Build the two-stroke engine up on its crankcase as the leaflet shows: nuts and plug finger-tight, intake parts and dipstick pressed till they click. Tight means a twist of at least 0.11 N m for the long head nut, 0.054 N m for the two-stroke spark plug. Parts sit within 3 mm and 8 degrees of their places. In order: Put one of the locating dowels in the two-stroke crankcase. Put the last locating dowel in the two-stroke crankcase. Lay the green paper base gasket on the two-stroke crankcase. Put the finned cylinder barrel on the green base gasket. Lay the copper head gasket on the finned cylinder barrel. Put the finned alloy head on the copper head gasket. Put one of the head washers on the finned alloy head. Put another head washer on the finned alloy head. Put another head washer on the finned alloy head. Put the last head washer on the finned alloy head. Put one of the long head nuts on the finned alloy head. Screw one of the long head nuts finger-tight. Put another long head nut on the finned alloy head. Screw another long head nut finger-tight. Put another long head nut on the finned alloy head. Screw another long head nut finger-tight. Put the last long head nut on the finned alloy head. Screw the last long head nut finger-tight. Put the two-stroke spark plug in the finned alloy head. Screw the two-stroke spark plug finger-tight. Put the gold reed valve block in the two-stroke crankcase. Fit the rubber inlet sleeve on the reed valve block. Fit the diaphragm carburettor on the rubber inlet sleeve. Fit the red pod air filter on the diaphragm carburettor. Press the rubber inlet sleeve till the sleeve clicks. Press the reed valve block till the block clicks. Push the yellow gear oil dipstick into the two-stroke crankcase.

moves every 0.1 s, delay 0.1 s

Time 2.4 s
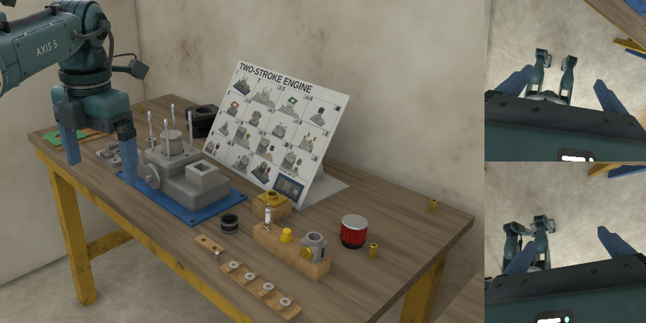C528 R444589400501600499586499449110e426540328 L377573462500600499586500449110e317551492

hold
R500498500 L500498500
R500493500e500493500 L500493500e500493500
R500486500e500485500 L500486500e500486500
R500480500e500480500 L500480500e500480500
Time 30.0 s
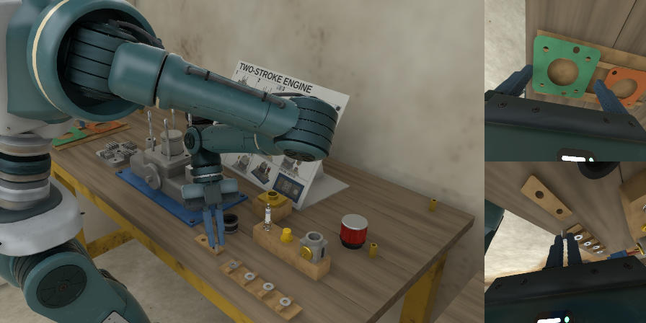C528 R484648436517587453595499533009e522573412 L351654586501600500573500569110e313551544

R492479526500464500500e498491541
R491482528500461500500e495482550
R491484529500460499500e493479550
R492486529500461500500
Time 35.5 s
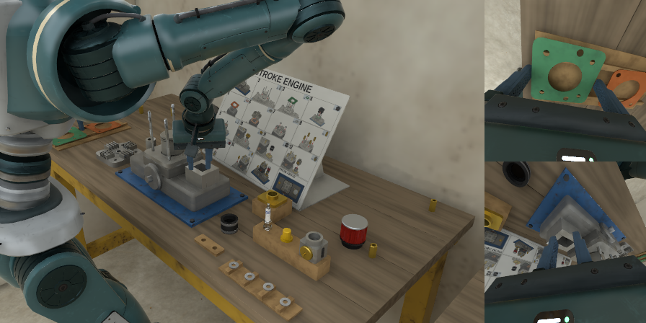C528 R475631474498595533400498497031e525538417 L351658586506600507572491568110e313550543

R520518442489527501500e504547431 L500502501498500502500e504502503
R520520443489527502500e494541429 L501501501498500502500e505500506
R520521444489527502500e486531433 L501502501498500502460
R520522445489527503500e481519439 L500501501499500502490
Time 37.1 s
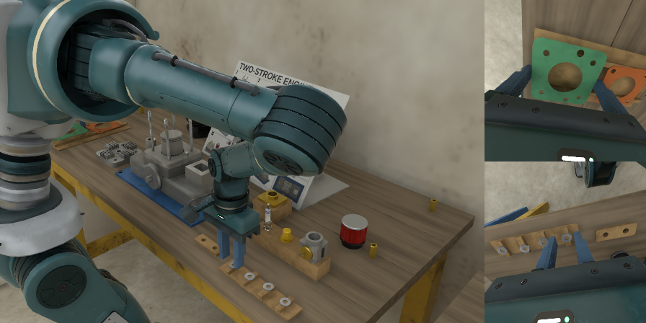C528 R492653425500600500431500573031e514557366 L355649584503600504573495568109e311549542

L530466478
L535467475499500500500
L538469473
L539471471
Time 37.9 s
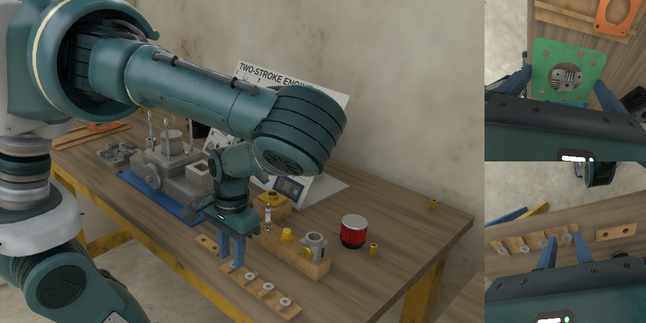C528 R492653425500600500431500573031e514557366 L386625562503600504572495569109e314549545

L541476470
L541476470
Re500500499 L541477470e540497529
L542477469
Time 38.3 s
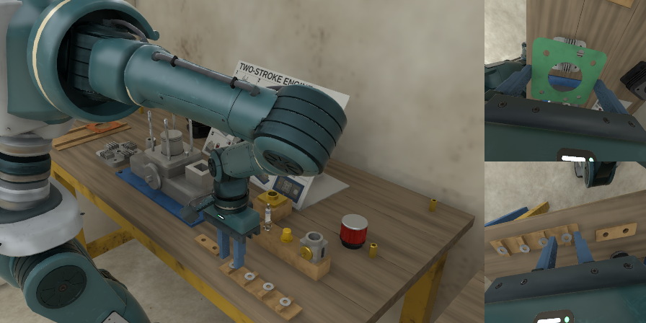C528 R492653425500600500431500573031e514557366 L404614550503600504572495569109e329550557

L542478470
L543481469
L543482469
L543483469e562488513
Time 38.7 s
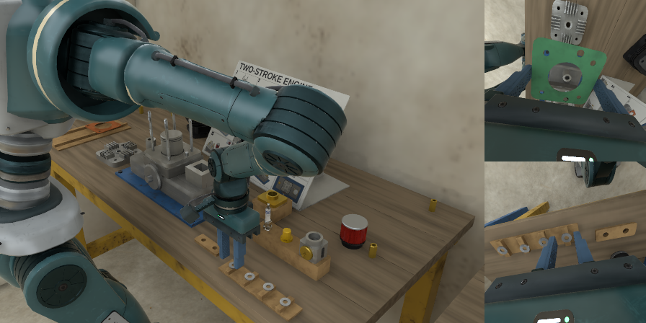C528 R492653425500600500431500573031e514557366 L422606536503600504572495569109e354547567

R500500500500500501500 L544486468e565488507
L544490468e564489501
R501500500 L540498472500500499500e558496495
L533505476
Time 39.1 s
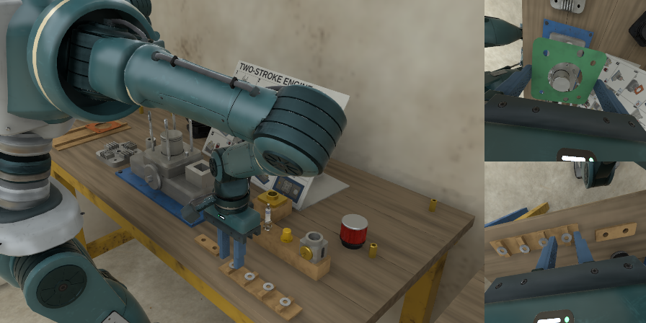C528 R492653425499600500431499573031e514557366 L441601523503600504572495569109e381542568

L520511485
L510513493
L503509499
L501504500
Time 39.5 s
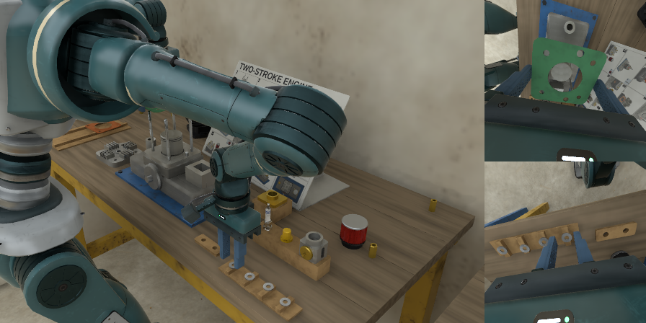C528 R492653425499600500431500573031e513557366 L447606519504600504572494569109e389545567

hold
hold
hold
L504500496
L508501491
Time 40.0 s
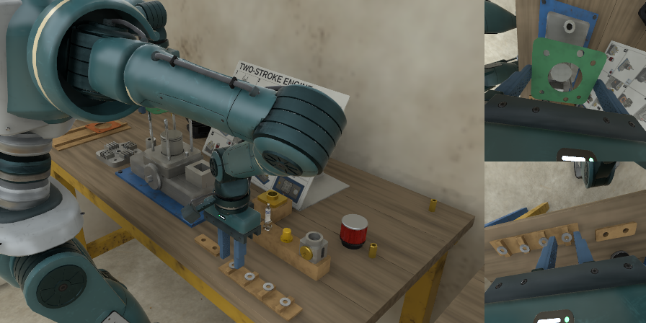C528 R492653425499600500431499573031e513557366 L447606519504600504572494569109e390545566

L511502488
L511502489
L507504493
L503505497500500499500
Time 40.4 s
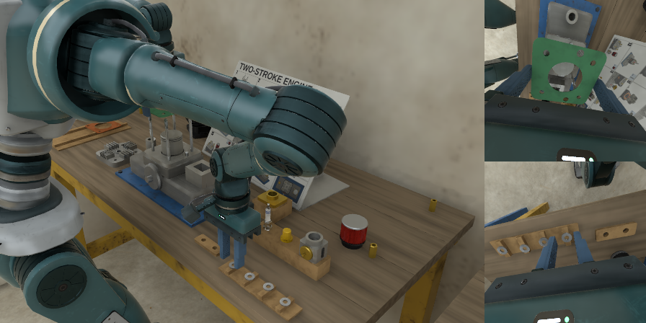C528 R492653425499600500431500573031e513557366 L452607514504600504572494569109e397546564

hold
L500501500
hold
hold
L500503500
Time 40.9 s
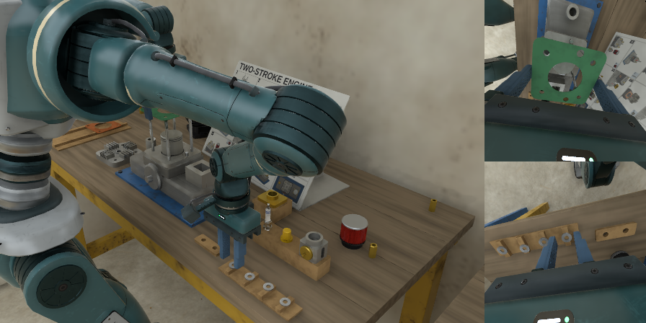C528 R492653425499600500431499573031e513557366 L452608514505600504572494569109e397546564

L500506500
L499512500
L500517500501500500500
L500521500
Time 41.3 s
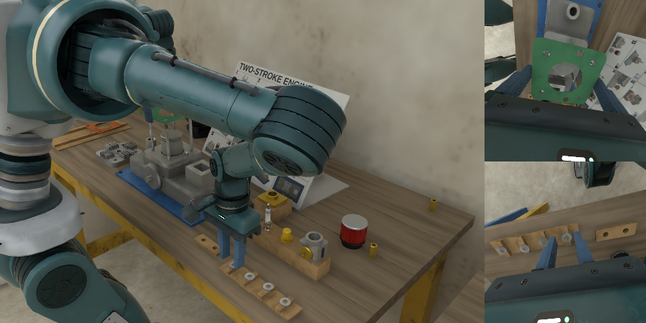C528 R492653425499600500431499573031e513557366 L452612514505600504572494569109e397549564

L500523500
L500523501
L500522500
L500520500
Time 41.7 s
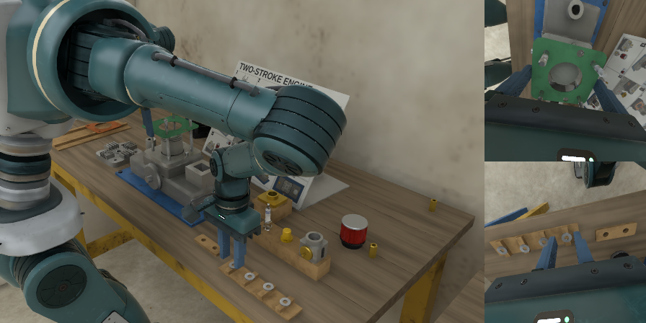C528 R492653425499600500431499573031e513557366 L452622514505600505572493569109e398554564

L500520500
L500521500e501508499
L500522500
L500517500
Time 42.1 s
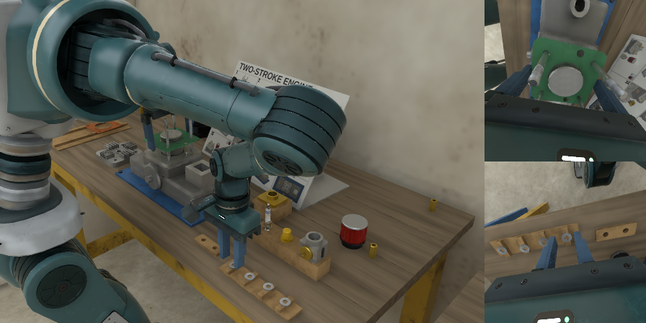C528 R492653425499600500431499573031e513557366 L452631514505600505572493569109e399559563

L500512500
hold
hold
L500501500
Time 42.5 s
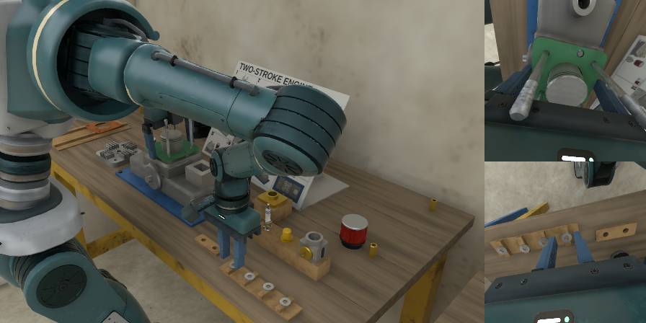C528 R492653425499600500431499573031e513557366 L452635514505600505572493569109e399560563

hold
hold
L500500501
L501500501500500500514
hold
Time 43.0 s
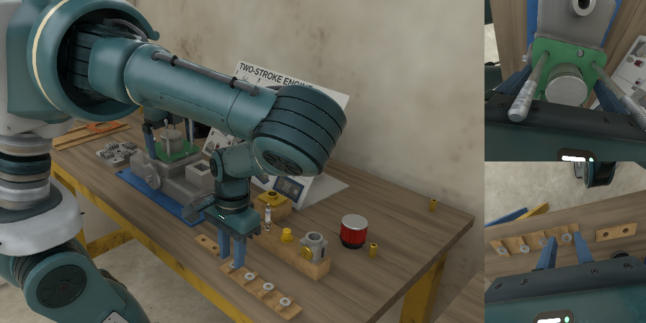C528 R492653425499600500431499573031e513557366 L452635514504600505572494569110e399560563

L501500501
L501499501501500498500
L501499501502500497500
L501498501503500497500
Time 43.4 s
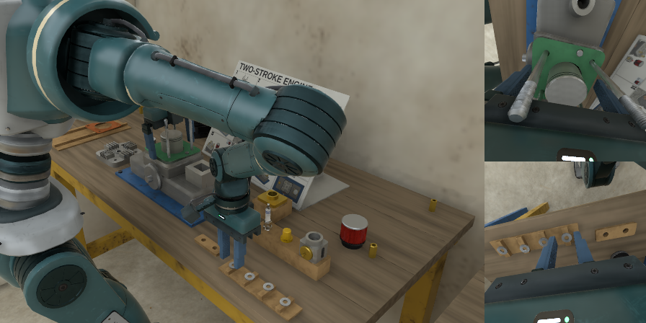C528 R492653425499600500431499573031e513557366 L452635514506600506572492569110e398560563

L500498500
L499499499502500499500
L498499498501500499500
L498499498
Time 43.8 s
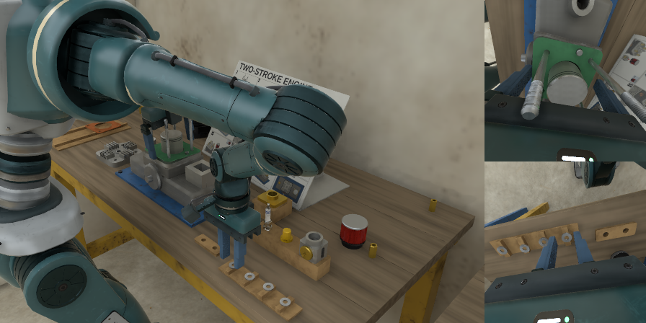C528 R492653425499600500431499573031e514557366 L452634514508599508572488568110e399560563

hold
hold
L500491500
L500481500
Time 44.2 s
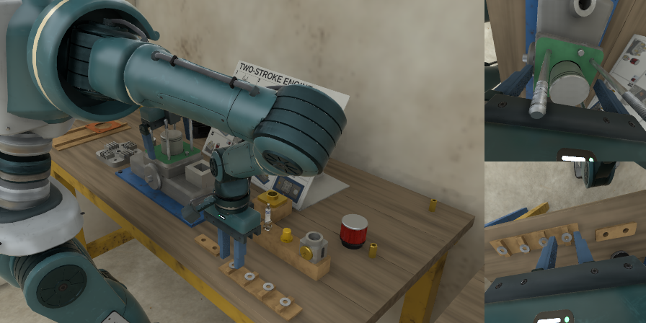C528 R492653425499600500431499573031e513557366 L451633514508599508572488568110e398559563

L500473500
L500468501500499500500
L500459504500498500500
L500451507499497500500
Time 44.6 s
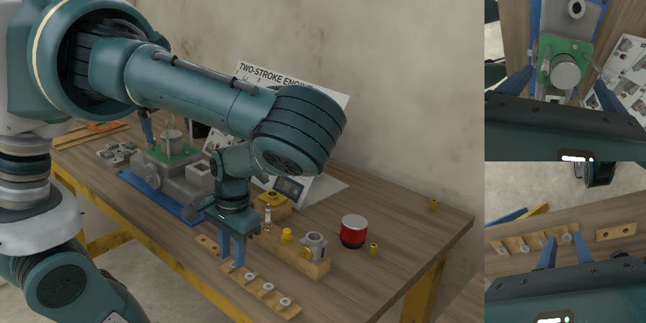C528 R492653425499600500431499573031e513557366 L452619514509599508571488569110e397552564

L501450514499495500500e486471505
L502454522498492500497e481473505
L503462532497488499500
L504473541497484498500
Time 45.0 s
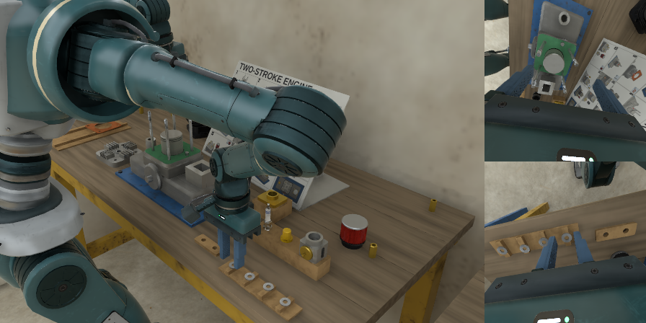C528 R492653425499600500431499573031e513557366 L452599524509599506562490578107e389541566

L505485550496481498500
L506495555496479497500
L506505557496478496500
L506512558497478496500
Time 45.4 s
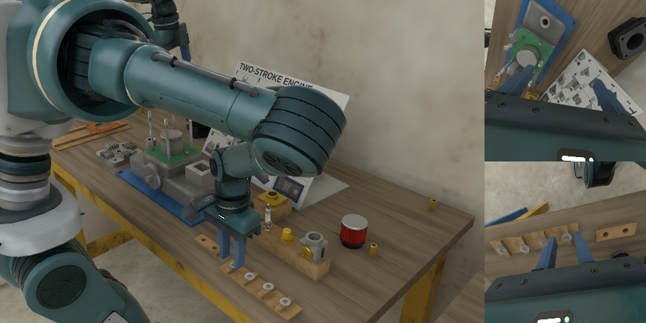C528 R492653425499600500431499573031e513557366 L454596550512599503531493595107e377543568

L506519557497479496500
L506524555498480496500
L507528553498481495500
L507531551498481495500
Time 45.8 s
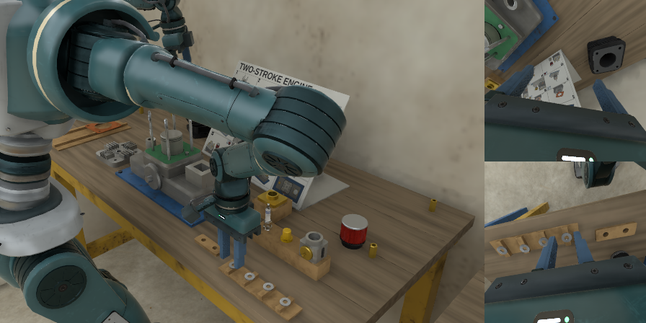C528 R492653425499600500431499573031e513557366 L456605571517599503505496600107e373549569

L507534549499482495500e505511500
L508536547500483496500e510512499
L509538544500484496500
L509541541500485496500
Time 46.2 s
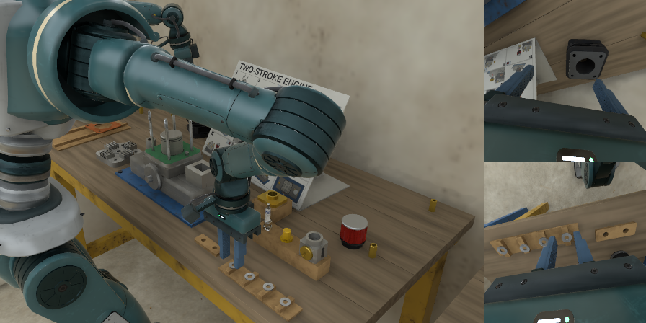C528 R492653425499600500431499573031e513557366 L459621591521598506479499598107e376555568

L509541533500488496500
L510538525501491497500
L508528514501495498500
L506518506
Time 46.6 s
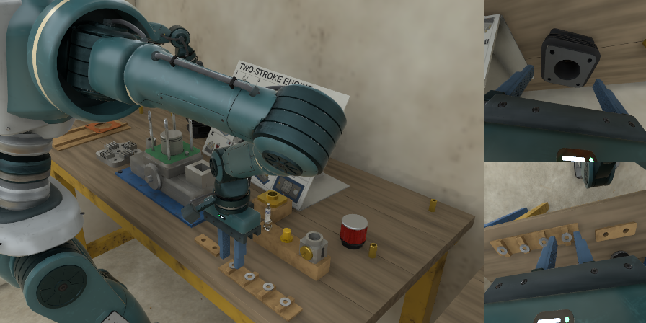C528 R492653425499600500431499573031e513557366 L462636603524597509465500594107e384563566

L504509501
L502503500
hold
hold
hold
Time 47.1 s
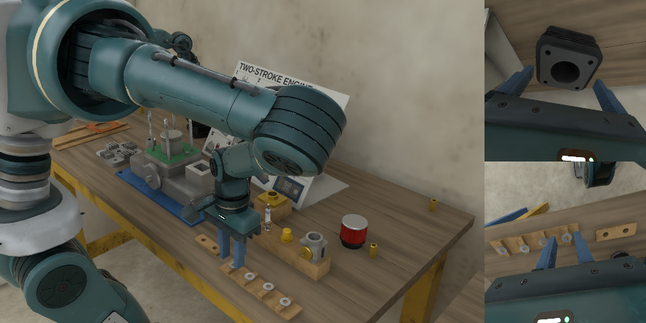C528 R492653425499600500431499573031e513557366 L463638603524597509465500594107e385564566

L503508501
L504515502500500501500
L504514501
L502507501
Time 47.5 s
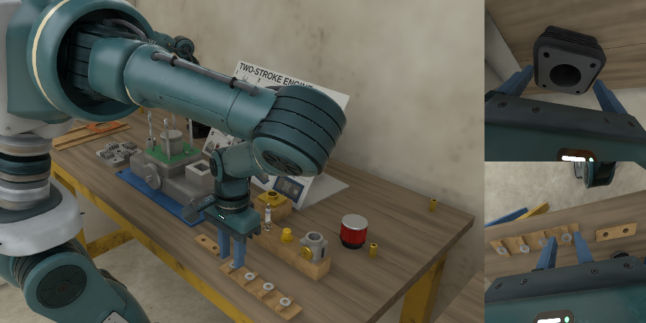C528 R492653425499600500431499573031e513557366 L464643604523597509465500594107e389566565

hold
hold
L500500500500500500460
L500500500500500500460
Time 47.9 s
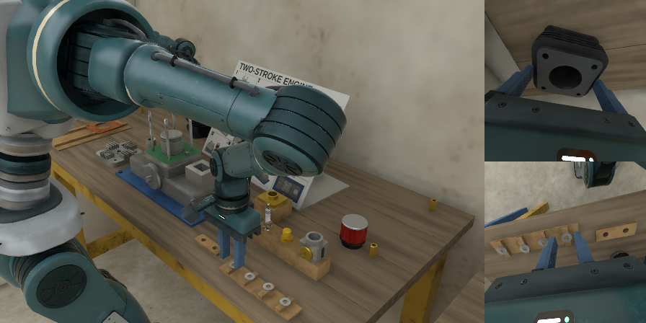C528 R492653425499600500431499573031e513557366 L464644604523597509465500594103e389567564

L500500500500500500460
L500500500500500500460
L500500500500500500490
L500500500500500500490
L500500500500500500490
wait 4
L500490500
L498479498500501500500
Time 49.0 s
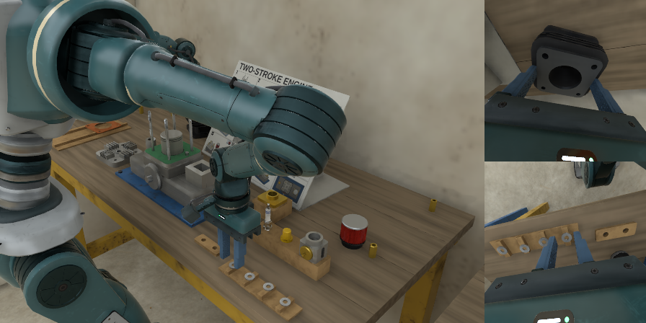C528 R492653425499600500431500573031e513557366 L464644603523597509466500594096e389567564

L494463492500508499500
L487451484500516499500
L481449476500524499500
L479452470500530499500
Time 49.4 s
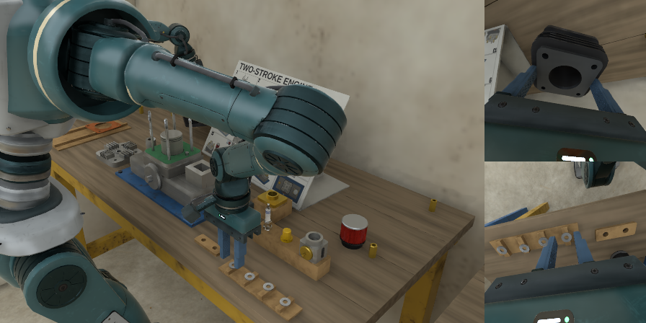C528 R492653425499600500431499573031e513557366 L459627597524597503487500599096e377559568

L480458465500533499500
L482459463500535499500
L484462462500536499500
L487464463500536499500e486487500
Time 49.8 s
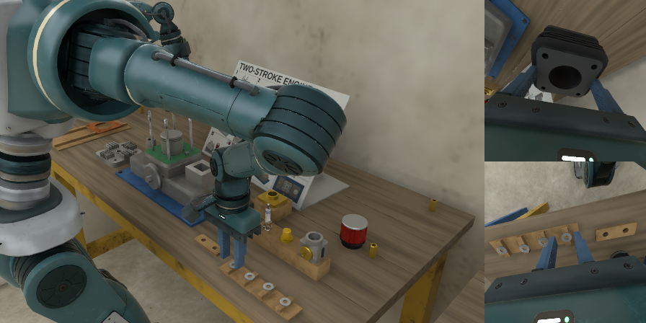C528 R492653425499600500431500573031e513557366 L451611582523597491537500593096e366553569

L490467463500536499500e492488500
L492468462500536499500e497490500
L494470462500535499500e503492501
L497471462500536499500e507490500
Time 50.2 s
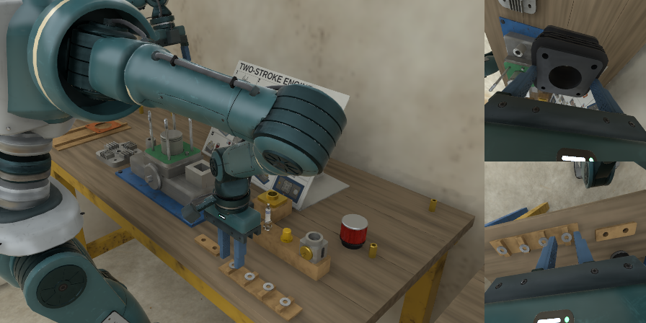C528 R492653425499600500431500573031e513557366 L447598565514597479583500556096e364549569

L500473462499536500500e515491501
Re499502500 L502474462499535500500e518491501
L504475461499536499500e521492500
L505478461500536500500e525492499
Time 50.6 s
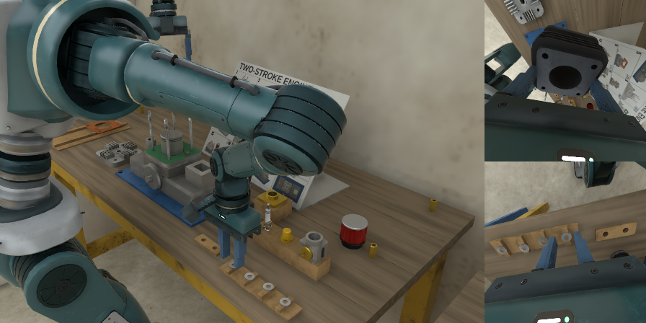C528 R492653425499600500431500573031e513557366 L447590551503597475599500513096e372546569

L509479462500535500500e533490497
L511482462500534500500e536491495
L514485462499535500500e538493493
L516489462499534500500e541495490
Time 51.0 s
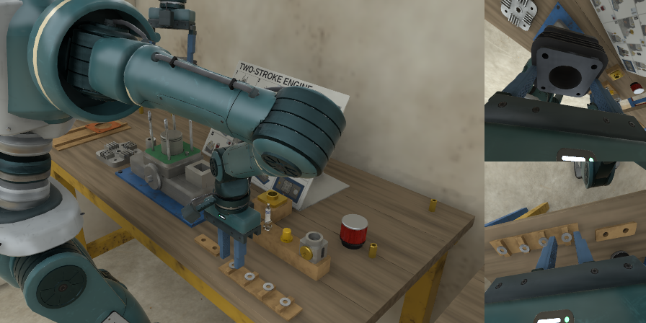C528 R492653425499600500431500573031e513557365 L452583534489597476592500460096e387542567

L517497466500531500500e540498488
L517504471500526500500e534501488
L512509481499516500500e523503491
L506511491499508500500e510505496
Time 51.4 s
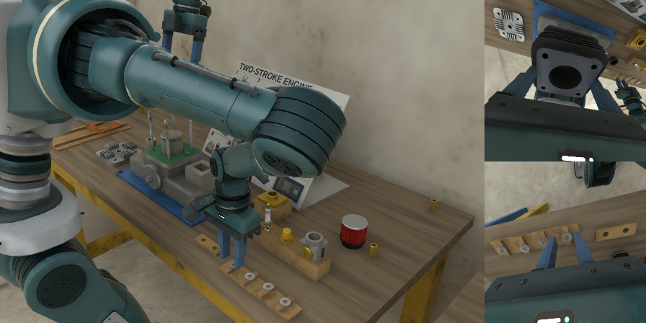C528 R492653425499600500431499573031e513557365 L459585522482597482570500429096e402543562

L501506498e503504499
L500500500e500500500
hold
hold
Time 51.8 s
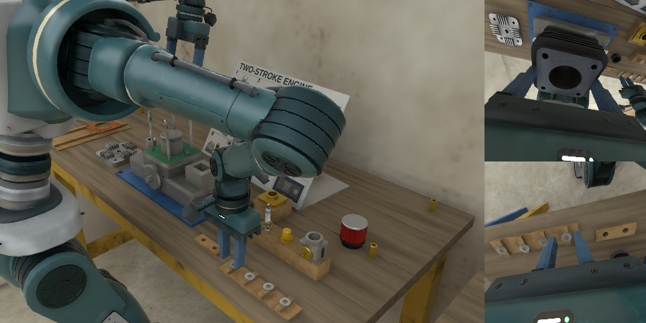C528 R492653425499600500431500573031e513557365 L460587521481597482569500427096e402544562

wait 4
L500497499
hold
hold
hold
L494497495
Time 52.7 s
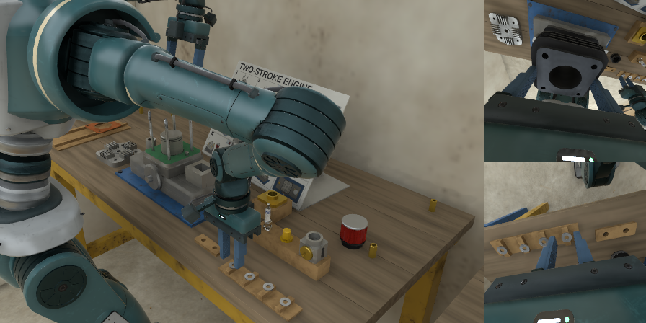C528 R492653425499600500431500573031e513557365 L460587521481597482569500427096e403544562

L489499490
L486500488
L487499488
L488499489
